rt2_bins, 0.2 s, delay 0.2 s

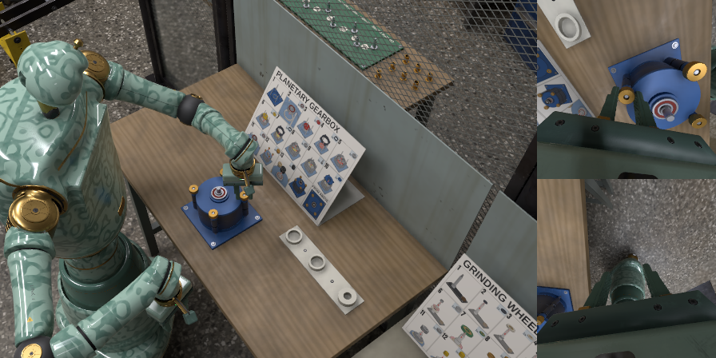R 369 -342 173, 1 1 -100, -50 -87 -1, 55. L 498 68 124, 0 0 -100, -100 -8 0, 27. Base. Camera 638 -918 1511, -4 60 -80, 100 7 0

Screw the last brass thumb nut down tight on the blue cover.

0 128 128 128 128 128 128 127 128 128 128 128 128 127 158 128 128 128
